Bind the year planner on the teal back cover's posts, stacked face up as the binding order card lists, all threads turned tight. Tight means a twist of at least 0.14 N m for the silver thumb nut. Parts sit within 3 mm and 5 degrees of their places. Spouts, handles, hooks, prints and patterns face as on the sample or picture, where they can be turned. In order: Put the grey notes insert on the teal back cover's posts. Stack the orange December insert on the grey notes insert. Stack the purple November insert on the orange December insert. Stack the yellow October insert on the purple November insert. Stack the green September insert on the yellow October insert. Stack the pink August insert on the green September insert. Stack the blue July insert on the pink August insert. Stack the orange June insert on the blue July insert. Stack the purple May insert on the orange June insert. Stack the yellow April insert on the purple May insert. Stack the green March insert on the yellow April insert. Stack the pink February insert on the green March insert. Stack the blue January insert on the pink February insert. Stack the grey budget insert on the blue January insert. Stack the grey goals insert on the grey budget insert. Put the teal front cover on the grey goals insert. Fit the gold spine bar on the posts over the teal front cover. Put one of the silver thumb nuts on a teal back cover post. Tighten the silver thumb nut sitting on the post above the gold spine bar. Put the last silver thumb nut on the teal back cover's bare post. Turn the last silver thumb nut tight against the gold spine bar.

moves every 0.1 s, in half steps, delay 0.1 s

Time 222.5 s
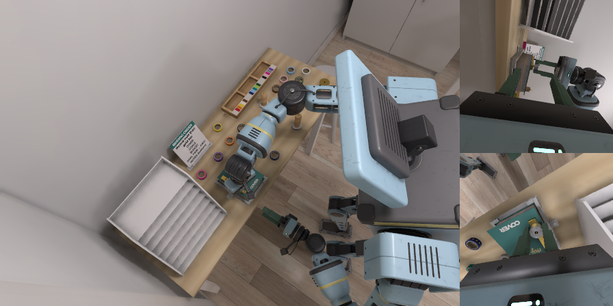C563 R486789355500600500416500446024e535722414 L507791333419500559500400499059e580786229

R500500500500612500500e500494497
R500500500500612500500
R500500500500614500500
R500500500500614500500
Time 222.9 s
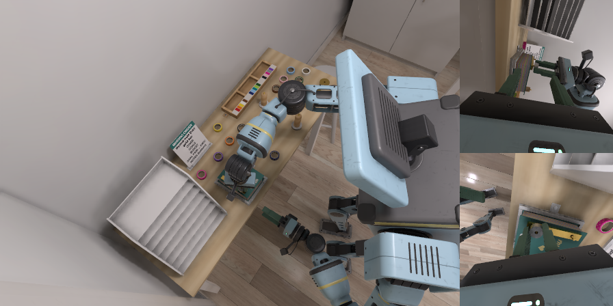C563 R486789355500600500403500525024e535722414 L507791333419500559500400499059e580786229

R500500500502612501500
R500500500502612501500
R500500500500612500500
R500500500500612500500
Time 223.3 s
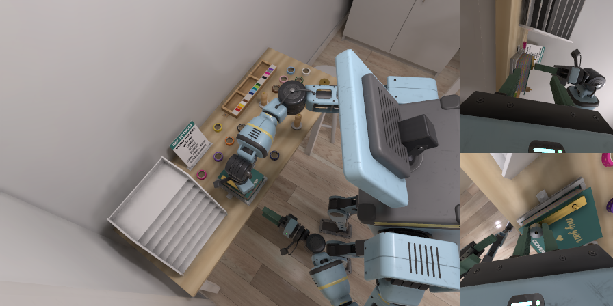C563 R486789355500600500454500589024e535722414 L507791333419500559500400499059e580786229

R499500502500614500500e498494499
R500500500502614501500
R500500500502612501500
R500500500500612500500
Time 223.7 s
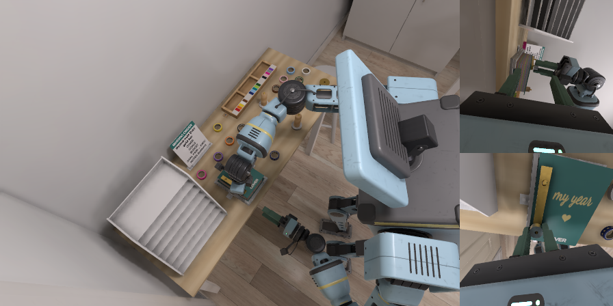C563 R486789355500600500535500594024e535721414 L507791333419500559500400499059e580786229

R500500500500612500500
R500500500500612500500
R500500500499614502500
R500500500499606502510
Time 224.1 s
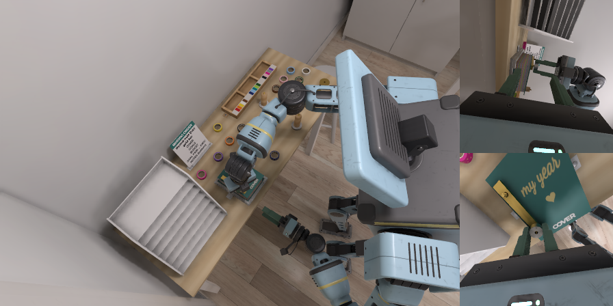C563 R486789355500600500593500537024e535722414 L507791333419500559500400499059e580786229

R500500500500566500500
R500500500500524500500
hold
hold
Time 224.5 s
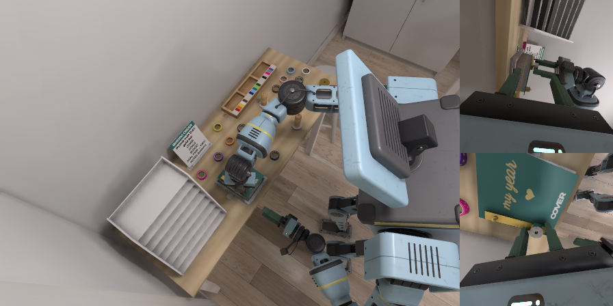C563 R486789355500600500599500487034e535722414 L507791333419500559500400499059e580786229

hold
R500500500500454500500e498492499
R500500500500408500500
R500500500500388500500
R500500500500388500500
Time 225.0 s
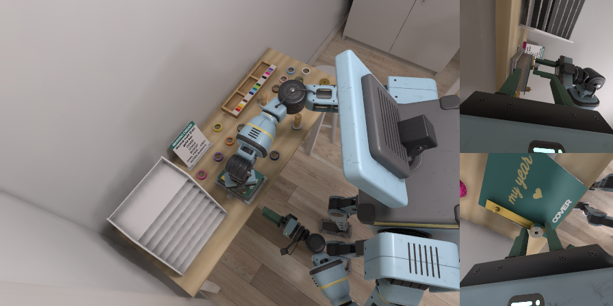C563 R486789355500600500598500520034e535721414 L507791333419500559500400499059e580786229

R500500500500388500500
R500500500500388500500
R500502500500386500500
R500502500502386501500
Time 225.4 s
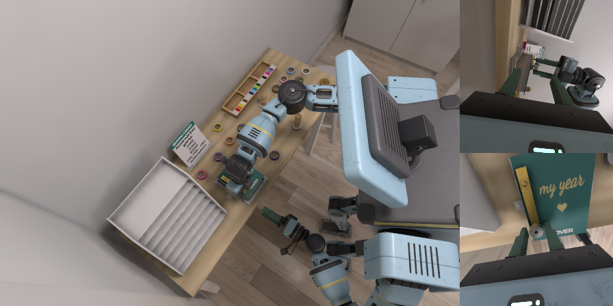C563 R486789355500600500551500586034e535722414 L507791333419500559500400499059e580786229

R500500500502388501500
R500498500501388498500
R500500500501388498500
R500500500500388500500
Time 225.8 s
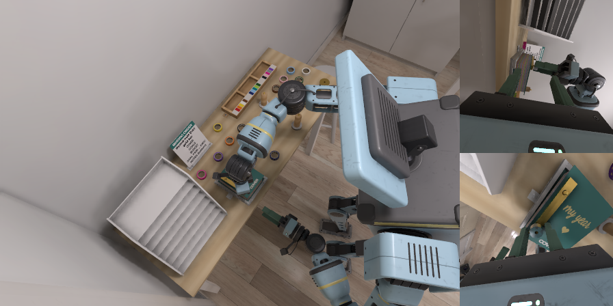C563 R486789355500600500470500595034e535722414 L507791333419500559500400499059e580786229

R500500500500388500500
R500500500500388500500
R501500498500386500500
R500500500500386500500
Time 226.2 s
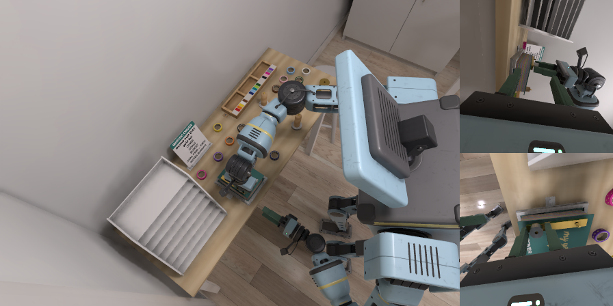C563 R486789355500600500409500542034e535722414 L507791333419500559500400499059e580786229

R500500500501388498500
R499500502501388498500
R500500500500388500500
R500500500500388500500
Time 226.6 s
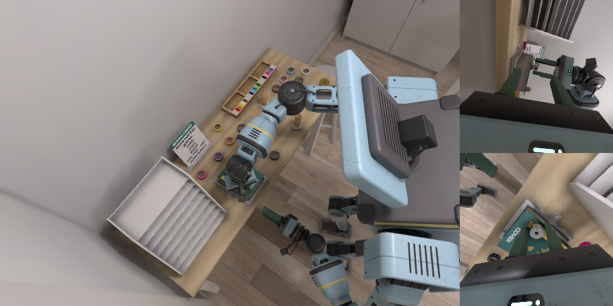C563 R486789355500600500408500461034e535722414 L507791333419500559500400499059e580786229

R500500500500388500500e498492496
R500500500501388498500
R500498500500388500500
R502502501500386500500
